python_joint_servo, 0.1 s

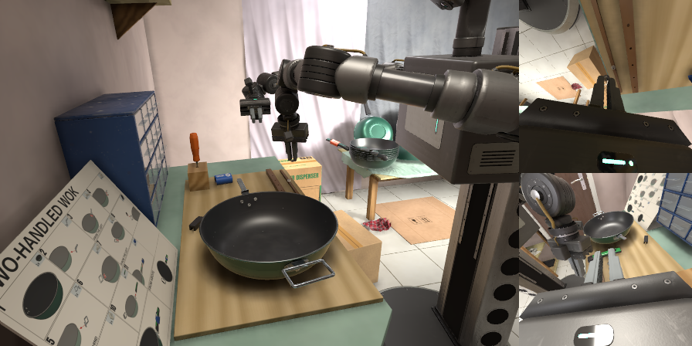R joints 96 52 -102 80 -22 65 -114, 587 -236 247, -9 96 -28, 100 9 0, 12. L joints 102 -15 -98 72 -66 20 74, 470 -174 126, -9 -27 -96, 95 -31 0, 7. Torso joints 600. Base. Camera 536 856 475, 4 -93 -36, -100 -3 -5
right.servo_j([1.678, 0.915, -1.784, 1.402, -0.379, 1.139, -1.993])
right.gripper.move(0.012)
left.servo_j([1.788, -0.261, -1.712, 1.259, -1.157, 0.355, 1.295])
left.gripper.move(0.007)
torso.move(0.600)
base.move(0.000, 0.000, 0.000)

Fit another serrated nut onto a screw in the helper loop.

right.servo_j([1.678, 0.911, -1.784, 1.401, -0.380, 1.135, -1.991])
left.servo_j([1.786, -0.255, -1.711, 1.264, -1.156, 0.354, 1.294])
left.gripper.move(0.000)
base.move(0.000, 0.000, 0.033)
